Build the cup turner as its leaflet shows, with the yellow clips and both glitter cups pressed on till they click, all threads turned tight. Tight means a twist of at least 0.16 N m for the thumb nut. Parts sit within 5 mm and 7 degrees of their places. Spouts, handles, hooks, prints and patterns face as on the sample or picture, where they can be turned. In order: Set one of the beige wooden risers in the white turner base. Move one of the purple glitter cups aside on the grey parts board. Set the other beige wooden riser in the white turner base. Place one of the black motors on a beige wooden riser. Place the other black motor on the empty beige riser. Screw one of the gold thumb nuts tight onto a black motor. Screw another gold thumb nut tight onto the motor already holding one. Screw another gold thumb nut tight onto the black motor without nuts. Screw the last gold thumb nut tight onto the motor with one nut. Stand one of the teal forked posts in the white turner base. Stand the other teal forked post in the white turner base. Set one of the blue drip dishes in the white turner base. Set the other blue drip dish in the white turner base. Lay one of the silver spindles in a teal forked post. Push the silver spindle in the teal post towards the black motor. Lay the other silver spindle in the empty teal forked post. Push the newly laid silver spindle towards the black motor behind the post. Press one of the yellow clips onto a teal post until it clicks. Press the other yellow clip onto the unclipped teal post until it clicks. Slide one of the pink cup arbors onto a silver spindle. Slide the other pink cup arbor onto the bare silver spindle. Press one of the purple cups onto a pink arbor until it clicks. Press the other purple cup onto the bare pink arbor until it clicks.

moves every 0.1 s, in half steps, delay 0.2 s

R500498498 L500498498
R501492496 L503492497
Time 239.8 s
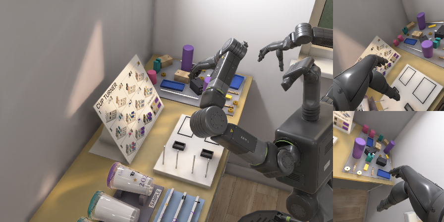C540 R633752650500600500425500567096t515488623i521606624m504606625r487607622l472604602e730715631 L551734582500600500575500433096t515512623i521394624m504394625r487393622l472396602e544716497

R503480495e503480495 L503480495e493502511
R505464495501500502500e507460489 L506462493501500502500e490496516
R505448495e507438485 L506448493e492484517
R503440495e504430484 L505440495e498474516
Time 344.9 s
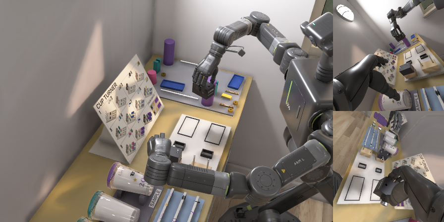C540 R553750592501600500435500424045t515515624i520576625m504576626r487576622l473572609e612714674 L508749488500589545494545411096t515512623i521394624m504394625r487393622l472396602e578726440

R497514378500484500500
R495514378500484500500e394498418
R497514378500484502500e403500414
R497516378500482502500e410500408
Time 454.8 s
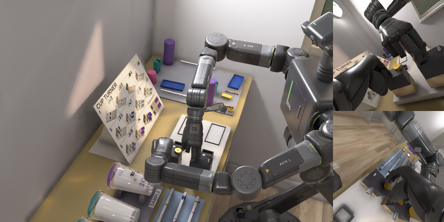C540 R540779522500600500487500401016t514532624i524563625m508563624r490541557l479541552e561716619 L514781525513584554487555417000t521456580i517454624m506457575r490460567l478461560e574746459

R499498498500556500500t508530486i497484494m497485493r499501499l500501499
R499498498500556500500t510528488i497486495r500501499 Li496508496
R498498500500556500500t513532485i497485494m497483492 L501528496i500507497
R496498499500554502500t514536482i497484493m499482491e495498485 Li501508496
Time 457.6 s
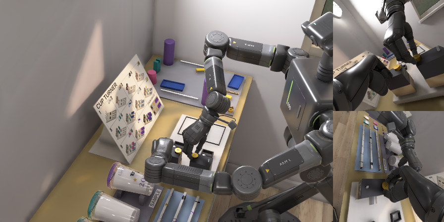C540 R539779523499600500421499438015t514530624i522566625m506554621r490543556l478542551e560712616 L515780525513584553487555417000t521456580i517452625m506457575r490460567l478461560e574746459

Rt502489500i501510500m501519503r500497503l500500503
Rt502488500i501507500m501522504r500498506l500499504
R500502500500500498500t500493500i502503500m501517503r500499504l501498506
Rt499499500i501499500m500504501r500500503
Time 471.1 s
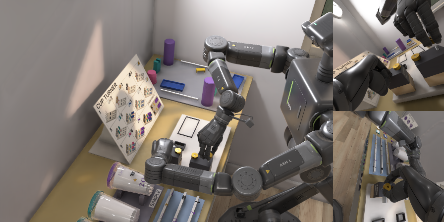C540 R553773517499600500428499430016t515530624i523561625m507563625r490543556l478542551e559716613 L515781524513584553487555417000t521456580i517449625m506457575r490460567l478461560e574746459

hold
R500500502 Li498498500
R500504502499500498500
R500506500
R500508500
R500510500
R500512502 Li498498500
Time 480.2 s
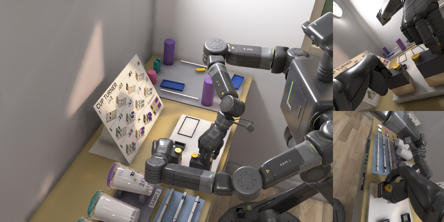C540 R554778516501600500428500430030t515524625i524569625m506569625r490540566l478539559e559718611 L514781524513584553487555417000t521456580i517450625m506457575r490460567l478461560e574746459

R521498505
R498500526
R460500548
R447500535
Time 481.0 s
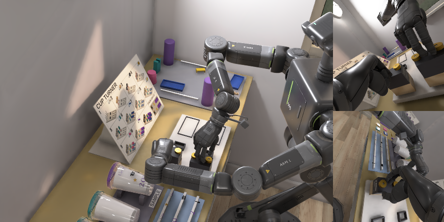C540 R550778520501600500428500430030t515524625i524570625m506569625r490540566l478539559e560718616 L514781524513584553487555417000t521456580i517450625m506457575r490460567l478461560e574746459

R540498503 Li499497500
R500500543
R459500560
R446500537 Li499498500
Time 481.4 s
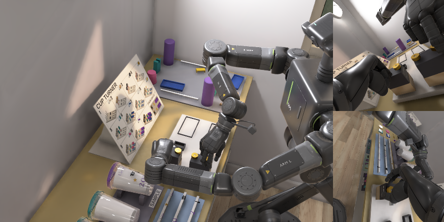C540 R557779514501600500428501430030t515524625i524569625m506569625r490540566l478539559e558718609 L514781524513584553487555417000t521456580i517449625m506457575r490460567l478461560e574746459

R462500497 Li499498500
R499500459e490496455
R533500448
R548500472
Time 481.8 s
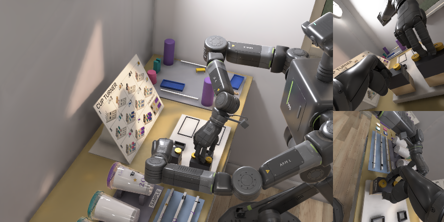C540 R550778520501600500428500430030t515524625i524570625m506569625r490540566l478539559e560718616 L514781524513584553487555417000t521456580i517450625m506457575r490460567l478461560e574746459

R540498505 L503528505
R498500543 Li499497500
R460500558 Li499498500
R447500535 Li499498500
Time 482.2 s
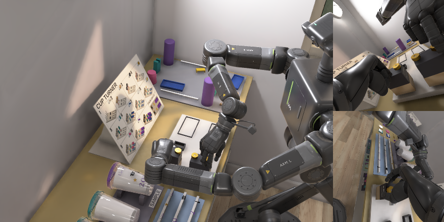C540 R557779514501600500428501430030t515524625i524569625m506569625r490540566l478539559e559718609 L514781524513584553487555417000t521456580i517449625m506457575r490460567l478461560e574746459

R462500497 Li499498500
R501500461e490496455
R532500450
R548500472
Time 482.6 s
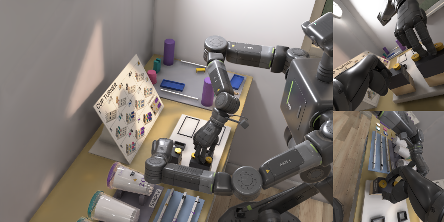C540 R550779520501600500428500430030t515524625i524570625m506569625r490540566l478539559e560718616 L514781524513584553487555417000t521456580i517450625m506457575r490460567l478461560e574746459

R538498505t502504499
R498500543
R462500559 Li499498500
R449500535 Li499498500
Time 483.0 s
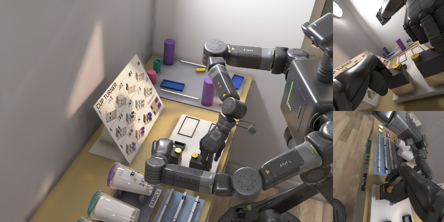C540 R556779514501600500428501430030t515524625i524569625m506569625r490540566l478539559e558718609 L514781524513584553487555417000t521456580i517449625m506457575r490460567l478461560e574746459

R462500497t500499500 Li499498500
R499500461e491498459
R532500450e490500446
R548500472e494498464
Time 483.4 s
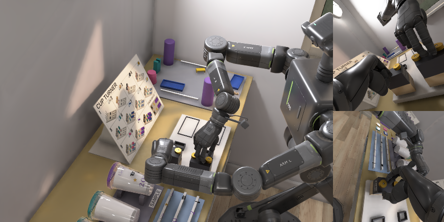C540 R550779520501600500428500430030t515525624i524570625m506569625r490540566l478539559e560718616 L514781524513584553487555417000t521456580i517450625m506457575r490460567l478461560e574746459

R540498503t502504500 Li499497500
R498500543
R461498561t500501500
R446500537 Li499498500
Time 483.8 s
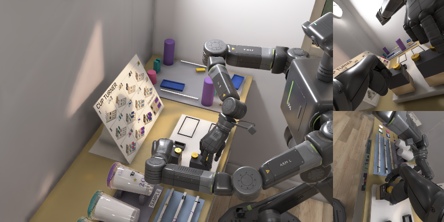C540 R557779514501600500428501430031t515524624i524569625m506569625r490540566l478539559e559718609 L514781524513584553487555417000t521456580i517449625m506457575r490460567l478461560e574746459

R462500497500498500500 Li499498500
R499500461500486500500
R530500451500474500500
R531500474500468500500e497492487
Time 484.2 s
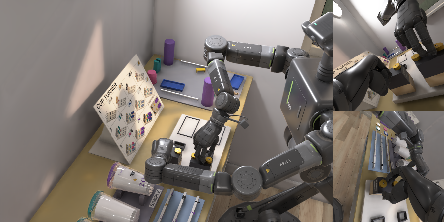C540 R550779520501600500429500430030t515525624i524570625m506569625r490540566l478539559e560717616 L514781524513584553487555417000t521456580i517450625m506457575r490460567l478461560e574746459

R513498505500466500500e504488519
R494500525500464500500e508484537
R493500523498462500500e507482530
R493502513500450500500e504470517
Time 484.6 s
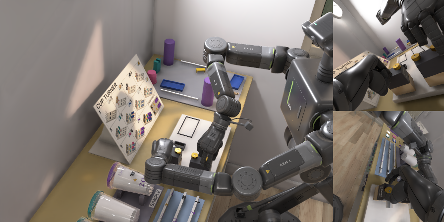C540 R554779514501600500443501418030t515524624i524569625m506569625r490540566l478539559e559716613 L514781524513584553487555417000t521456580i517449625m506457575r490460567l478461560e574746459

R497500505500436498500
R495498503500428500500
R498498501498448500500
R498498501498474500500
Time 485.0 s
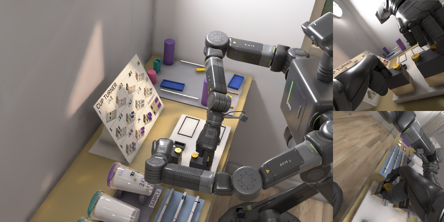C540 R553779517501600501472501404030t515524624i524569625m506569625r490540566l478539559e560712617 L514781524513584553487555417000t521456580i517450625m506457575r490460567l478461560e574746459

hold
R500500502500498500500t500501500i500498500m500498500
Rt500507500i500493500m500493500
Rt500509500i500491500m500492500
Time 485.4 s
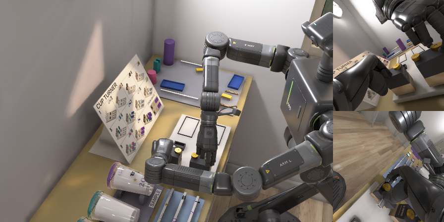C540 R553779517501600500495500400030t515524624i524569625m506569625r490540566l478539559e560713617 L514781524513584553487555417000t521456580i517449625m506457575r490460567l478461560e574746459

Rt501508499i500496499m500496499r500500499
Rt502521493i499492497m499493496r500500497l501501498
Rt504534484i498486494m499486492
Rt505537481i497483493m499484491r500500497l501501497
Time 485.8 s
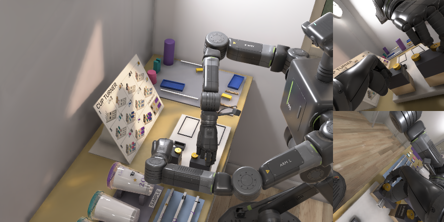C540 R553779517501600500495500400020t515528625i524563626m507563626r490540566l478539559e560713617 L514781524513584553487555417000t521456580i517449625m506457575r490460567l478461560e574746459

Rt505538482i497481493m499482492r500500497 Li499497500
Rt505537482l501500498 Li499497500
Rr500500497l500500498
Rl500500498
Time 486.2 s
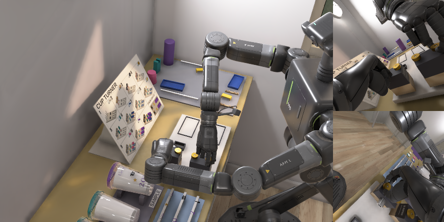C540 R553779517501600500495500400015t515532623i524562624m505562624r490540562l479540556e560714617 L514781524513584553487555417000t521456580i517450625m506457575r490460567l478461560e574746459

Li499497500
R498498500500508500500i496484493r500501497l500501498
R498498500500526500500
R498498500500544500500
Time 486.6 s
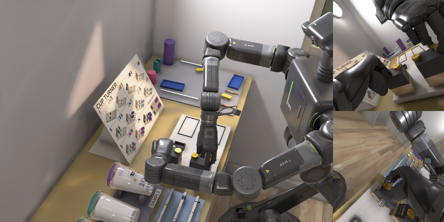C540 R553779517501600500495500400014t515531624i525560624m504562624r490540559l479540554e560713617 L514781524513584553487555417000t521456580i517450625m506457575r490460567l478461560e574746459

R498498500500554500500r500501499l500501498 Li499497500
R498498501500554500500 Li499497500
R498498501500556500500
R496498501498556501500r499501499e497506487 Li499497500
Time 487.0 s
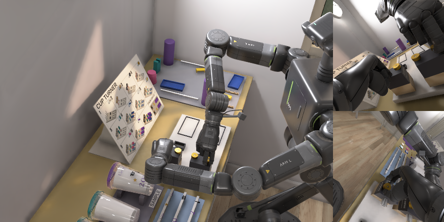C540 R553779517501600501468501405014t514531624i524560624m504562624r490542557l478541552e560711617 L514781524513584553487555417000t521456580i517449625m506457575r490460567l478461560e574746459

R496498501498556501500 Li499497500
R496498501500556502500
R496498501500556500500
R495498503500556500500m501481490
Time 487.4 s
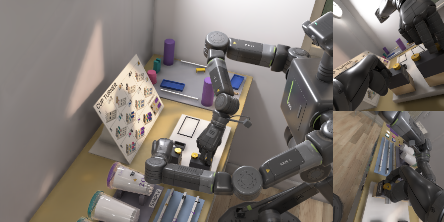C540 R554779517500600499437500422014t512532623i524560624m504562625r490543556l478542551e560712614 L514781524512584553487555417000t521456580i517449625m506457575r490460567l478461560e574746459

R493498503500556500500e493504459 Li499498500
R493498504502552500500 Li499498500
R493496504502540500500t512537482 Li499498500
R494496507500528500500 Li499498500
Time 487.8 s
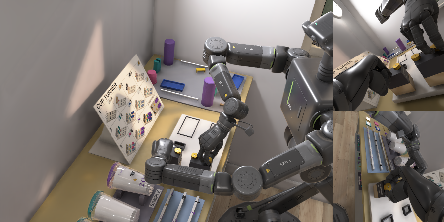C540 R554779517500600499414500449014t508532623i524559624m503563625r490543556l478542551e558715608 L514781524512584553487555417000t521456580i517449625m506457575r490460567l478461560e574746459

R497500503500498500500t515537482m502479490
Li499499500
hold
Rt515538481 Li499498500
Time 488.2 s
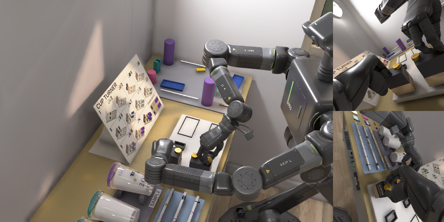C540 R554779517500600499409499457014t508532623i524559624m507564625r490543556l478542551e558715604 L514781524513584553487555417000t521456580i517449625m506457575r490460567l478461560e574746459

hold
R500500500500500500500t513538481i497482493m495480490
Li499497500
Li499497500
Li499497500
Rt513537482 Li499497500
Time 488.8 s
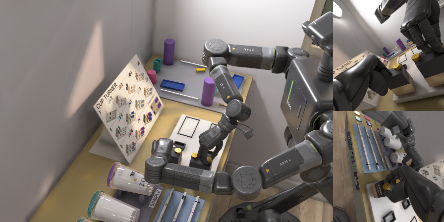C540 R553779517499600499410499457016t512531624i525561625m509563625r490543556l478542551e558715605 L514781524513584553487555417000t521456580i517450625m506457575r490460567l478461560e574746459

Rt507519494i497491497m498491496 Li499497500
R503498497t499500500i500501500m500500501 Li499497500
Rt500499500m500501500 Li499497500
Rt501499500i501502500m501501500 Li499497500
R502500499499498498500t502499500i500502500m500502499
R502500500t502498499i500503500m500503499
Rt502491499i500509500m499508499r500498503l500499501
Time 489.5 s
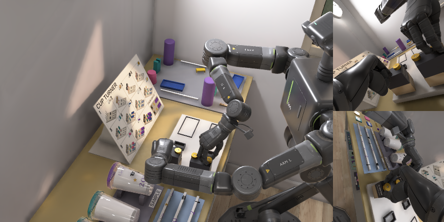C540 R553779517499600499410499457021t511528624i525563625m509565626r490543556l478542551e558715604 L514781524513584553487555417000t521456580i517449625m506457575r490460567l478461560e574746459

Rt502491500i499509500m499510499r500498506l501498505 Li499498500
Rt502493501m498506500r500498506l500499504 Li499498500
Rt502498501i499503501m498501501r500500503l500499503 Li499498500
Rr500500502l501498503 Li499498500
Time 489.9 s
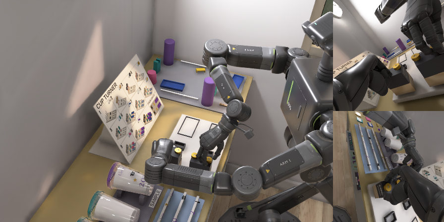C540 R554779516500600499410500456035t513521623i525570625m509573625r490541559l478540552e558715604 L514781524513584553487555417000t521456580i517449625m506457575r490460567l478461560e574746459

Rr500500502 Li499498500
Rl501499503
Rr500500502
Rr500500502
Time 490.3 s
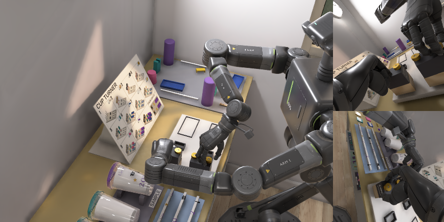C540 R554779516500600499410500456039t515519624i524573626m507574626r490540563l479538557e558715605 L514781524513584553487555417000t521456580i517449625m506457575r490460567l478461560e574746459

R498494501t500501500l500501501
R497476505502502500500r500500501
R493454511 Li499499500
R489438530502504500500
R484438554500508500500
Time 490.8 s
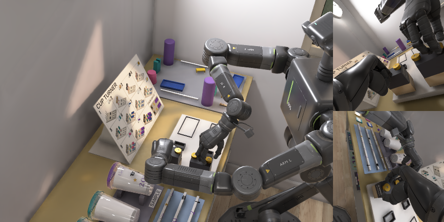C540 R553776517500600500410500456038t515520624i524573626m507574626r490540566l478539559e558714605 L514781524513584553487555417000t521456580i517449625m506457575r490460567l478461560e574746459

R476462585502512500500e517468578
R472490604502514499500
R467506618504516499500
R466510619502516499500
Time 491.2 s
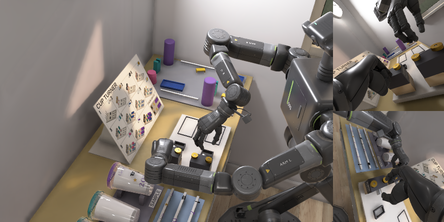C540 R550767528499600501408500462038t515520624i524573626m507574626r490540566l478539559e560708613 L514781524513584553487555417000t521456580i517449625m506457575r490460567l478461560e574746460

R467510618504516499500e543502598
R467510616504516499500e548500593
R467510618504518501500e554498586
R467510618504518501500 Li499498500
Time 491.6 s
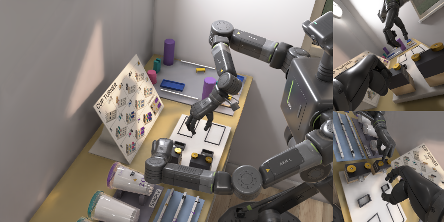C540 R544769550500600503404501471038t515520624i524573626m507574626r490540566l478539559e567708633 L514781524513584553487555417000t521456580i517450625m506457575r490460567l478461560e574745460

R467508618504516499500 Li499498500
R465510617504516499500
R465510615502516499500
R465510617504518501500 Li499497500
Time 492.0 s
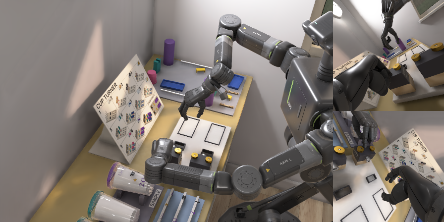C540 R538770573501600505402502482038t515520624i524573626m507574626r490540566l478539559e577709650 L514781524513584553487555417000t521456580i517450625m506457575r490460567l478461560e574745460

R467510618504516501500e564504552 Li499497500
R467510616504516499500
R465510615502516499500
R465508615502518499500
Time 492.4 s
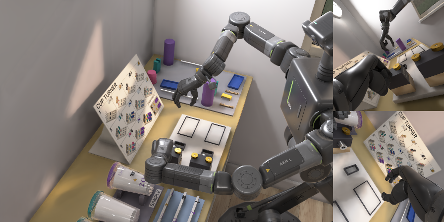C540 R532773595501600507400502493038t515520624i524573626m507574626r490540566l478539559e590711662 L514781524512584553487555417000t521456580i517450625m506457575r490460567l478461560e574746459

R465510617504518501500 L503528503i499497500
R467510618504516501500e544504522
R467510616504516501500e535500516 Li499496500
R465510615504516499500
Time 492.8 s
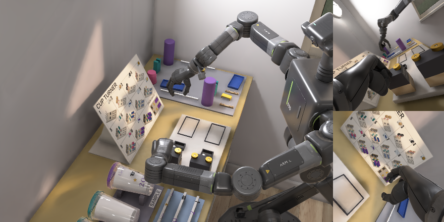C540 R525774617502600508400502504038t515520624i524573626m507574626r490540566l478539559e601713669 L514781524512584553487554417000t521456580i517450625m506457575r490460567l478461560e574746459

R466510613504516499500
R466510613504516501500
R467508616504518501500
R466508613504518501500
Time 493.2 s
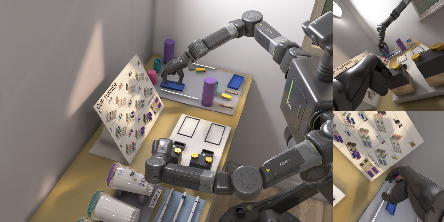C540 R519776639504599510401502515038t515520624i524573626m507574626r490540566l478539559e607713672 L514781524512584553487555417000t521456580i517450625m506457575r490460567l478461560e574746459

R465508615504516501500
R466510613504516501500e491500496
R465510615504516499500e483496492 Li499496501
R465510615504518499500
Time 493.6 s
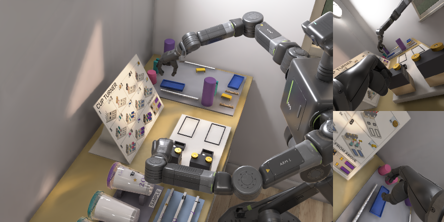C540 R513778661505599512403502526038t515520624i524573626m507574626r490540566l478539559e608715672 L514781524512584553487554417000t521456580i517450625m506457575r490460567l478461560e574746459

R465510615504516499500
R466508613504516501500 Li499495501
R466508613506516501500
R469508608506516501500
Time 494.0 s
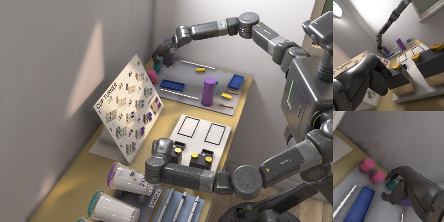C540 R507780684507599513407502536038t515520624i524573626m507574626r490540566l478539559e604715670 L514781524513584553487554417000t521456580i517449625m506457575r490460567l478461560e574745459

R473508588504514501500 Li499497500
R479506565502510500500
R488504534
R493500513
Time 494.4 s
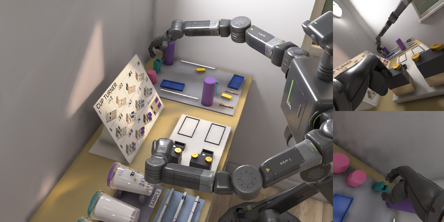C540 R502782703508599514411501545038t515520624i524573626m507574626r490540566l478539559e594718665 L514781524513584553487554417000t521456580i517450625m506457575r490460567l478461560e574745459

R498498500502500500500
hold
hold
Li499496500
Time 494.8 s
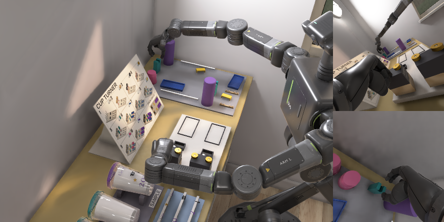C540 R501782706508599515411501546038t515520624i524573626m507574626r490540566l478539559e590720662 L514781524513584553487554417000t521456580i517450625m506457575r490460567l478461560e574745459

hold
hold
R499498496
Li499496501
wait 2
R499514498 Li499495501
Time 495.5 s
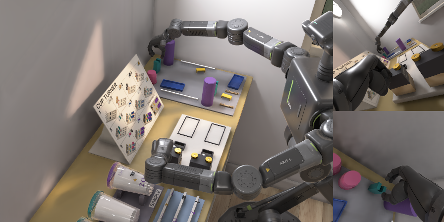C540 R501782706508599515411500546038t515520624i524573626m507574626r490540566l478539559e591719662 L514781524513584553487554417000t521456580i517450625m506457575r490460567l478461560e574745459

R498532500
R500548500e490516491
R498552500
R500550500502498500500
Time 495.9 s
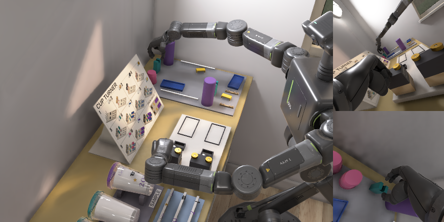C540 R501786706508599515411500546038t515520624i524573626m507574626r490540566l478539559e590721662 L514781524513584553487554417000t521456580i517449625m506457575r490460567l478461560e574745459

R499542498
R498526500
R499510498 Li499496501
hold
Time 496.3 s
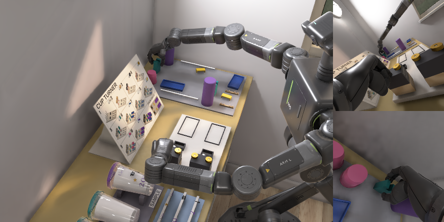C540 R501795706508598516411500545038t515520624i524573626m507574626r490540566l478539559e588725660 L514781524513584553487554417000t521456580i517449625m506457575r490460567l478461560e574746459

Rt500502500i500496500m499496500
Rt500508500i500490500m499491500 Li499497500
Rt500512500i500487500m500487500
Rt500511500i499493499m500488499
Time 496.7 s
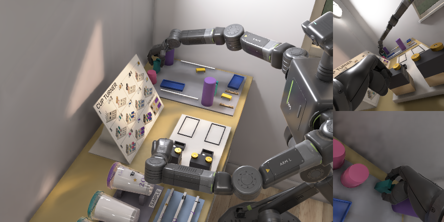C540 R501795706508598516411500545035t515521624i524571626m506572626r490540566l478539559e588725660 L514781524513584553487554417000t521456580i517449626m506457575r490460567l478461560e574746459

Rt500506500i499493499m500494499
Rt501507498m500496498
Rt502523491i498487496m499489494r500500498l501500498
Rt504538482i497481492m499483491r500500497
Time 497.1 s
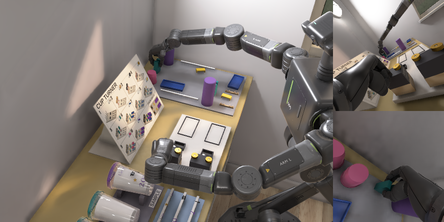C540 R501795706508598516411500546020t515527625i524563626m506563626r490540566l478539559e588725660 L514781524513584553487555417000t521456580i517450625m506457575r490460567l478461560e574746459

R498500500t505540480i496479491m499481490l501500497
Rt505540480i496478491m499480490r500500497
Rr500500497l501500497
Rt505539481
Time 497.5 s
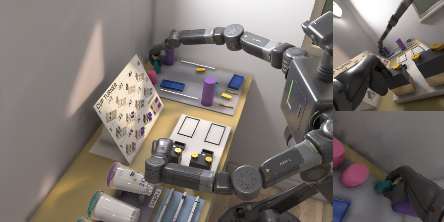C540 R501795706508598516411500546017t515530624i522562626m507562625r490540563l479539557e588725660 L514781524513584553487554417000t521456580i517450625m506457575r490460567l478461560e574746459

Ri499476490r500500497l500501498 Li499496501
Rl500500498
R499488498t504538482m501481491r500501497l500501498
R499466498
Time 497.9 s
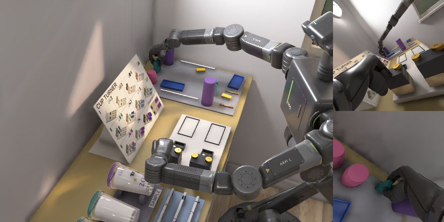C540 R501795706508598516411500546017t515530624i520563626m505562625r490540560l479540554e588726659 L514781524513584553487554417000t521456580i517450625m506457575r490460567l478461560e574746459

R500434498 Li499497500
R501406494t503537483i500478491m497482491r500501498l500501499
R503394476500494500500t502536484i500479492
R508398448500484500500t502535484i499480492r500501499e546446533
